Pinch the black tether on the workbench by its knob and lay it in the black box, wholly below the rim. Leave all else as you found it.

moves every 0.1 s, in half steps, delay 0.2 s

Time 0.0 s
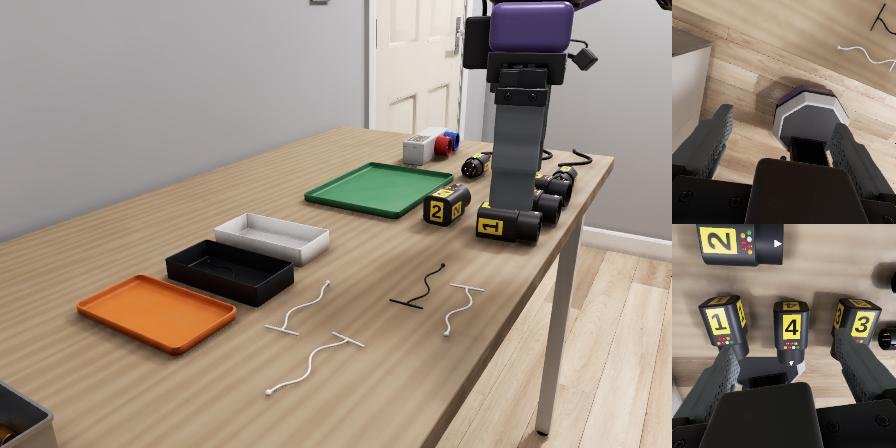C521 R570559471500600500536500593094e650483488 L536537354500600500536500593094e593472294

hold
L500500510499494502500
L500500528497486503491
L498502563493472505500
L496506603491454508492
L494512634488438511500e487472649
L494522653487430516493e489486672
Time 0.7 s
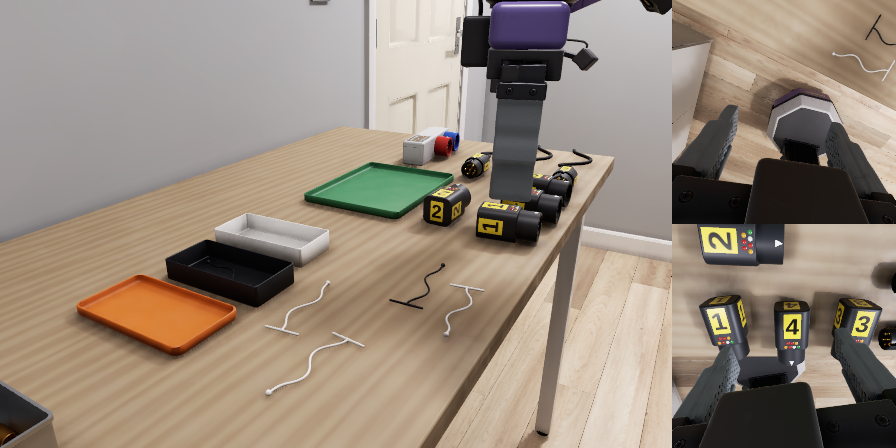C521 R570559471500600500536500593094e649483488 L535537365497600496518505598077e592468303

L494532660488426518500e494504681
L495544661489424520493e502524685
L496556657491424524500e506546683
L496570651493424525492e508572674
L496588641493424528500e508596661
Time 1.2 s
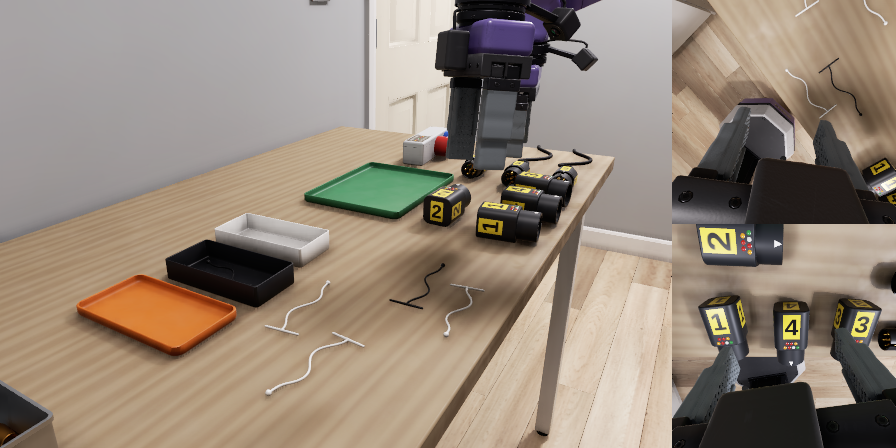C521 R570559471500600500536500593094e649483488 L534545397490598483465513593055e591469340

L496604628494426529494e499622638
L500618608496430530500e490636608
L499624584498434532500e486644581
L499612556499444527500e492626558
L498588532501458521500e498592540
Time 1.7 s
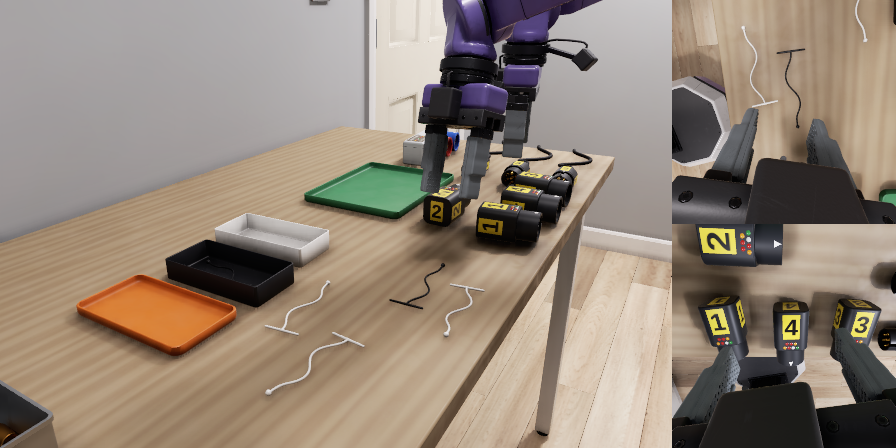C521 R570559471500600500536500593094e650483488 L534567420483594471422505563049e591494367

L499554514501474514500e501552521
L499528504501488508497
L499510502499496504497
hold
L500500500500500500500
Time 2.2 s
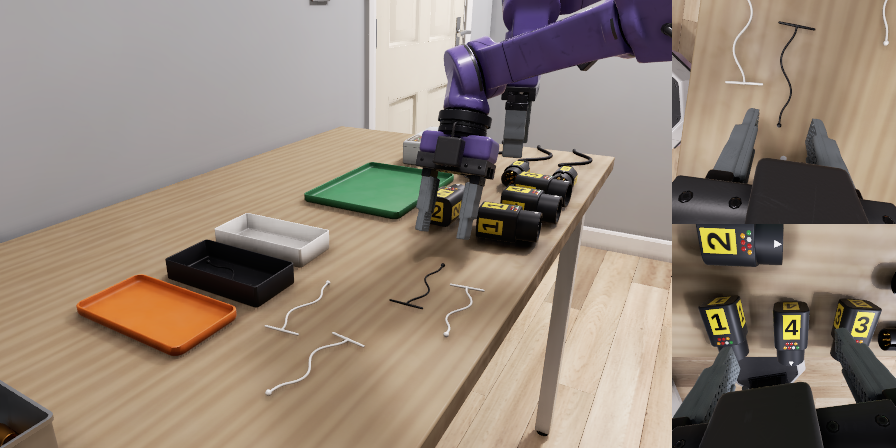C521 R570559471500600500536500593094e649483488 L534576423480593469414499550046e591506373

hold
hold
hold
L498514499500498500481
L498530496500498500471
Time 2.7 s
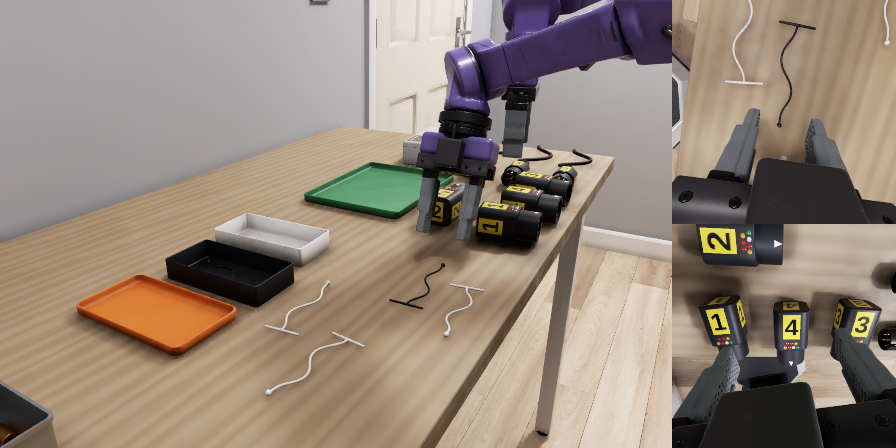C521 R570559471500600500536500593094e649483488 L534576423480593469414499550046e591507373

L498548496
L500554497502498501500
L500548497
L500538500
L500522500
